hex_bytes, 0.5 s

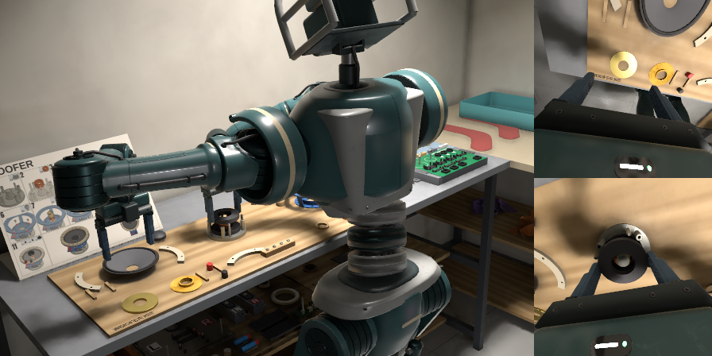R -159 706 1595, 0 100 0, 78 0 63, 81. L -343 621 1245, 0 100 0, 77 0 63, 96. Base. Camera 776, -2 36 93, 100 6 0

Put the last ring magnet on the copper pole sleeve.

7F680691980080080059F800800800800800800209800800800
